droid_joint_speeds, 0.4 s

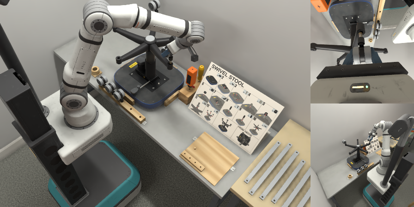R joints 33 19 95 29 90 50, 488 -154 1099, -2 59 -81, -100 -1 1, 47. Torso joints 454. Base. Camera -239 -814 1965, 43 44 -79, 72 -70 0

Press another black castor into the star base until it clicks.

[0.00, 0.02, 0.05, 0.00, -0.06, -0.03, 0.67, 0.000, 0.000, 0.000, 0.000]
